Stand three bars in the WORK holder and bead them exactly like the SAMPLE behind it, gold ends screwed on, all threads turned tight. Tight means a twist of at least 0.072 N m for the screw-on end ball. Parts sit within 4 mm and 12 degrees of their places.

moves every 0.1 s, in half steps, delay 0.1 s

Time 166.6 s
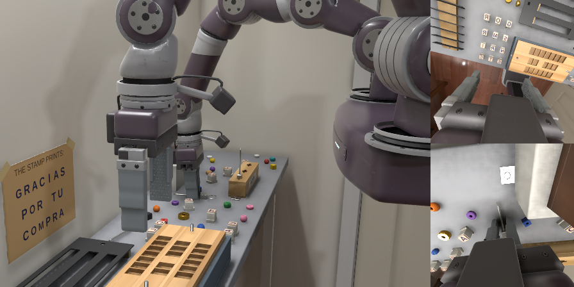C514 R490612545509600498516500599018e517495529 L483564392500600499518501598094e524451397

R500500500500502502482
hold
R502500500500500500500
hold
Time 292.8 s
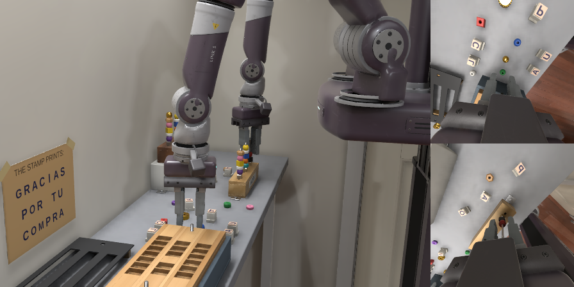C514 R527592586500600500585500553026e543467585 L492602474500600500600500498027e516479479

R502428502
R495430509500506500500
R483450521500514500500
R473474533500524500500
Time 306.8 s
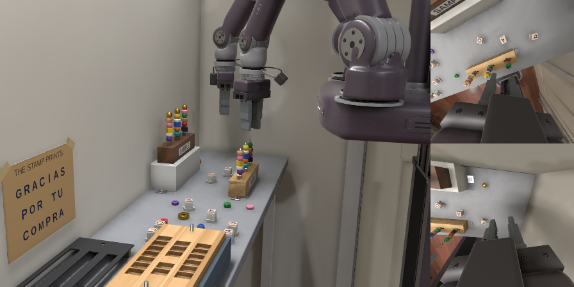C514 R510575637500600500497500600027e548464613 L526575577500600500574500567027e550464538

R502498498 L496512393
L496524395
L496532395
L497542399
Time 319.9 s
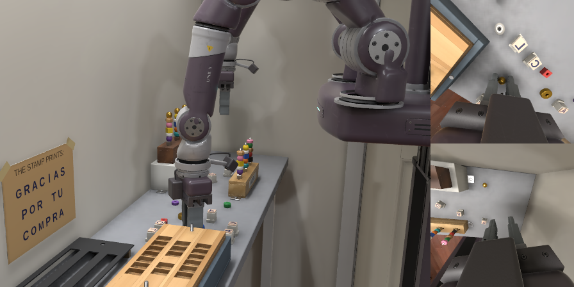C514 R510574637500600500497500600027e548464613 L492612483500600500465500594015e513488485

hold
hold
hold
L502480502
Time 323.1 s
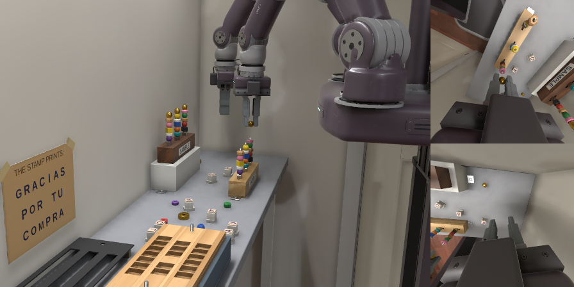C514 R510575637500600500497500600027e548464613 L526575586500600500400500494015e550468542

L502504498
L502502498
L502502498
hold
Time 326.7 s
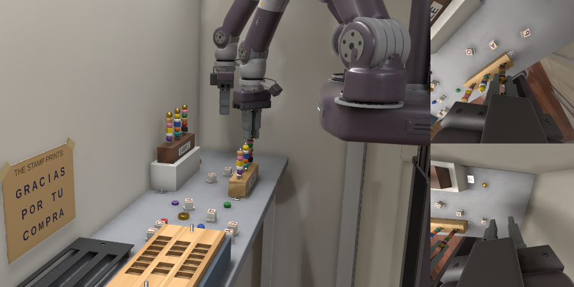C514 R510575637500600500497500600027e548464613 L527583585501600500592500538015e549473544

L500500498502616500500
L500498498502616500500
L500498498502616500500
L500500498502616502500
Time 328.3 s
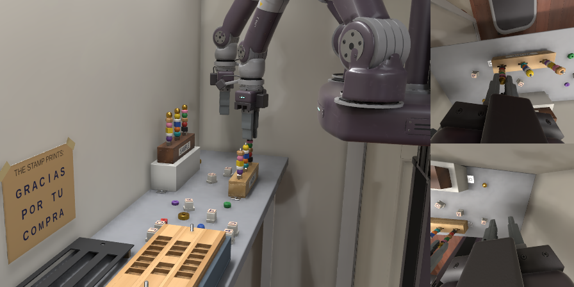C514 R510575637500600500497500600027e548464613 L526583585500600500446500416015e549474545

L502498498500402500507
L502498498500386500500
L502500498498384500500
L502500498498382500500
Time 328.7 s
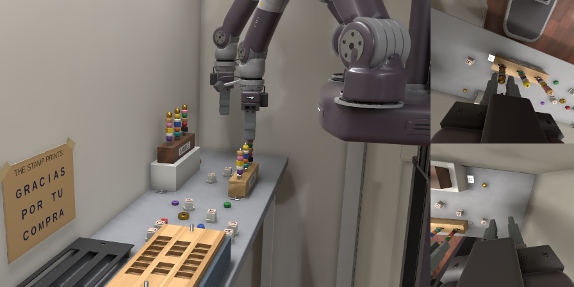C514 R510575637500600500497500600027e548464613 L526583585500600500501500400022e549473545

L502498498500384500500
L502498498500384500500
L502498498498384500500
L504498497498384500500
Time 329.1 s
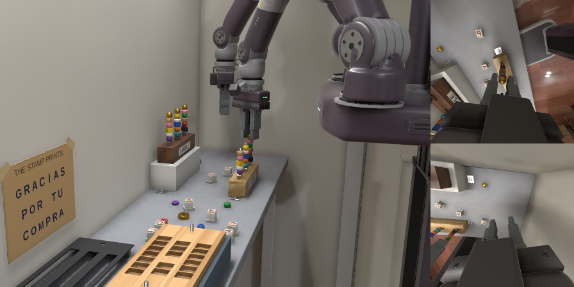C514 R510575637500600500497500600027e548464613 L526583585500600500579500438022e548474545

L504498497500384500500
L502498498500382500500
L502498498500382500500
L502498498500384500500
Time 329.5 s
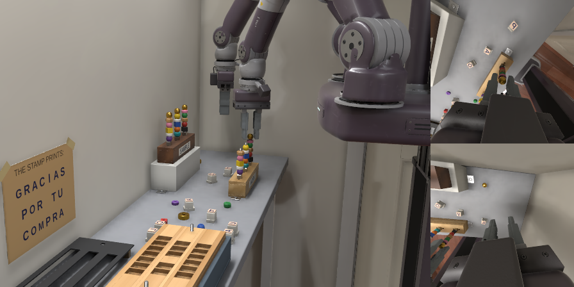C514 R510575637500600500497500600027e548464613 L526583585500600500597500523022e549473545

L504498497500384500500
L502500498500384500500
L502500498500384498500
L502498498500384498500
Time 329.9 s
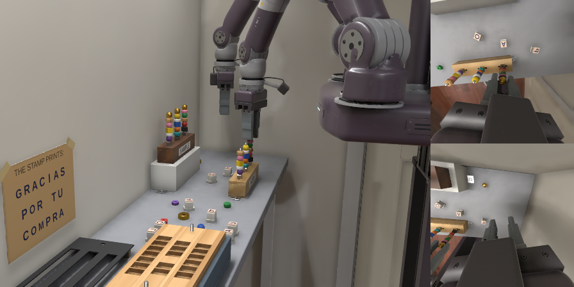C514 R510575637500600500497500600027e548464613 L527583585500600500544500590022e549473545

L502498498498384500500
L502498498498384500500
L502498498500384500500
L502498498500384500500
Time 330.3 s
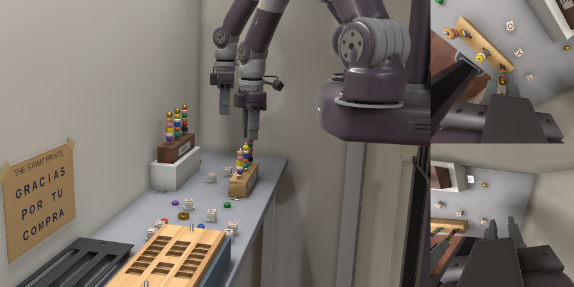C514 R510575637500600500497500600027e548464613 L527583585500600499457501590022e549474545

L502498498500384500500
L502498498500384500500
L502498498498400500489
L502498498500482500500
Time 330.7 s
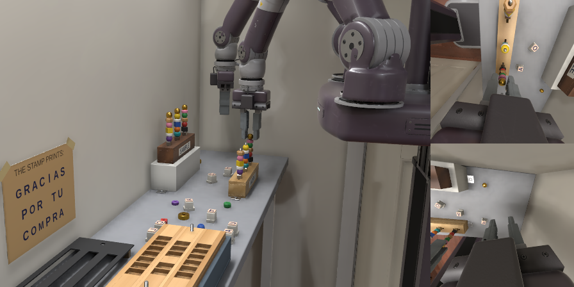C514 R510575637500600500497500600027e548464613 L527583585501600500403500524022e548473545

L502498498502570502500
L502498498502608502500
L502498498500616500500
L502498498500618500500
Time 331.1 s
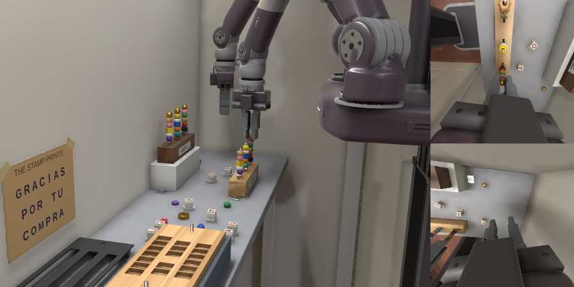C514 R510575637500600500497500600027e548464613 L527583585500600500413500550015e549473545

L502498498500618500500
L502498498502616500500
L502498498502616500500
L502498498502616500500
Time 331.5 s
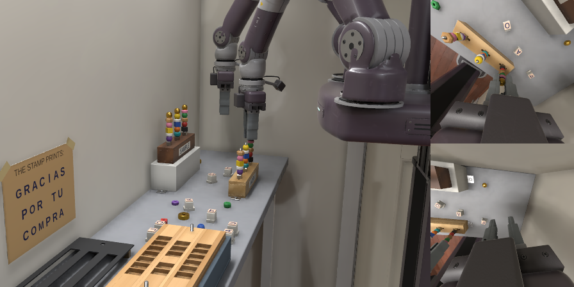C514 R510575637500600500497500600027e548464613 L527583585500600500485500599015e549473545

L502498498500616502500
L502498498500616502500
L502498498500618500500
L502498498502616500500
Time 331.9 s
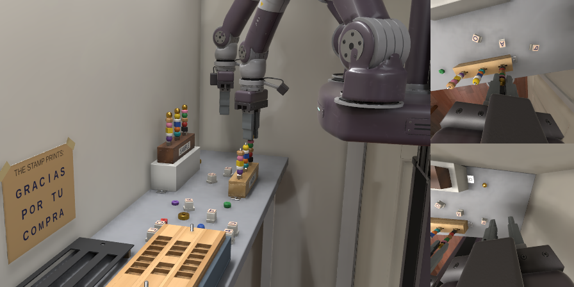C514 R510575637500600500497500600027e548464613 L527583585500600500568500574015e549473545

L502498498502616500500
L502498498500616500500
L502498498500616500500
L502498498502616500500
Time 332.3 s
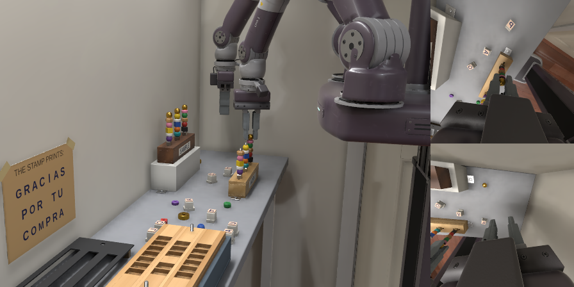C514 R510575637500600500497500600027e548464613 L527583585500600500600500494015e549473545

L502498498502616500500
L502498498502618502500
L502498498502618502500
L502498498500616500500
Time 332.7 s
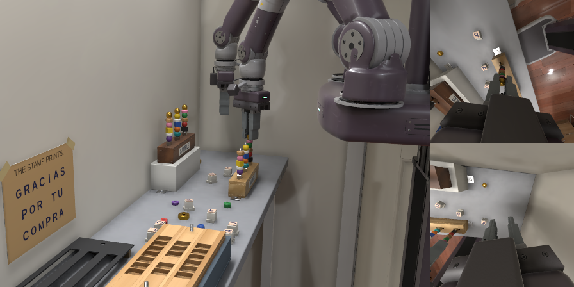C514 R510575637500600500497500600027e548464613 L527583585500600500558500418015e549473545

L502500498500616500500
L502500498502616500500
L502498498502608500500
L502498498502568500500
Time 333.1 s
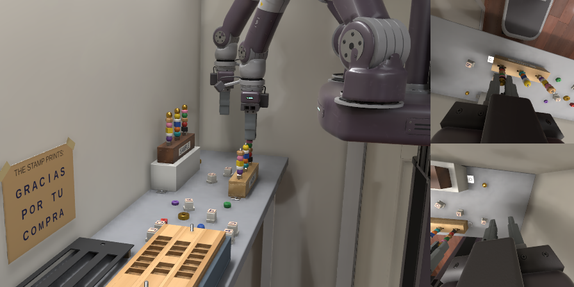C514 R510575637500600500497500600027e548464613 L527583585500600500473500404015e549474545

hold
hold
hold
L502498498500450500510
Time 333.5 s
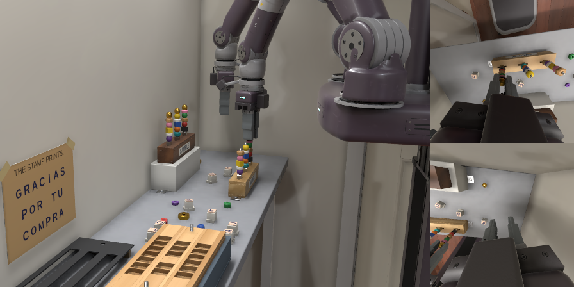C514 R510575637500600500497500600027e548464613 L527583585500600500446500416015e549473545

L502498498498402500507
L502498498498386500500
L502498498498384500500
L502498498498384500500
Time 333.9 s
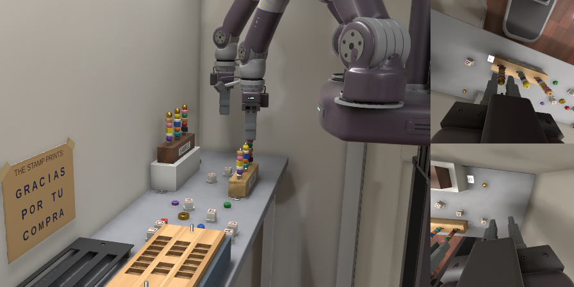C514 R510575637500600500497500600027e548464613 L527583585500600500501500400022e549473545

L502500498500384500500
L502498498500384500500
L500498498498382500500
L500498498498382500500
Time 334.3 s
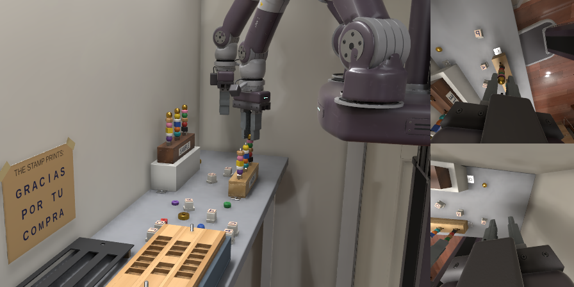C514 R510575637500600500497500600027e548464613 L527583585500600500579500438022e549473545

L502498498498384500500
L502498498498384500500
L502498498500384500500
L502498498500384500500
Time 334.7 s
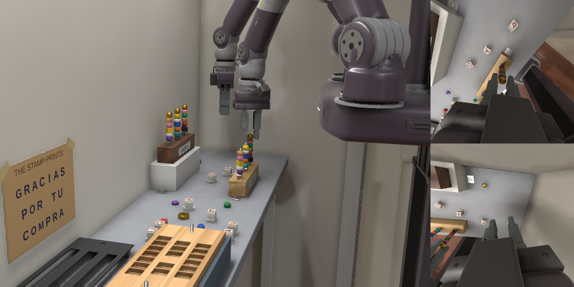C514 R510575637500600500497500600027e548464613 L527583585500600499597500523022e548474545

L502498498500384500500
L502498498500384500500
L502498498500384500500
L502498498498384500500
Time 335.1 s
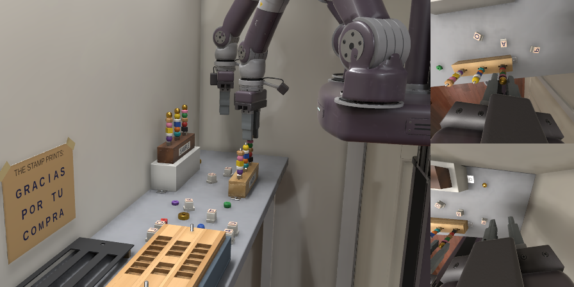C514 R510575637500600500497500600027e548464613 L527583585500600500533500594022e548473545

L502498498498384500500
L502498498500382500500
L502498498500384500500
L500498498500384500500
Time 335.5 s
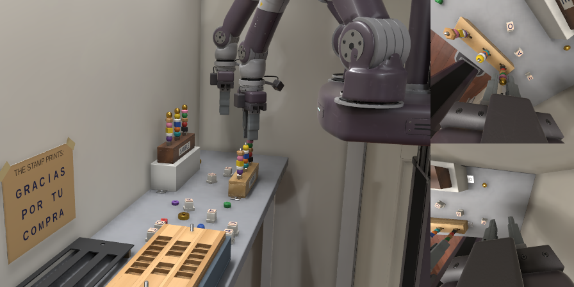C514 R510575637500600500497500600027e548464613 L527583585500600500457500590022e548473545

L500498498500384500500
L502498498500384500500
L502498498500400500489
L502498498500482500500
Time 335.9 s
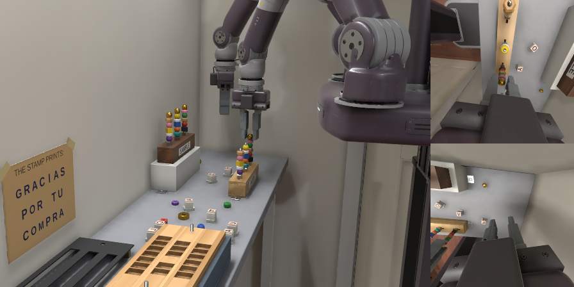C514 R510575637500600500497500600027e548464613 L526583585500600500403500524022e548473545

L502498498500570500500
L502498498500610500500
L502498498502616500500
L502498498502616500500
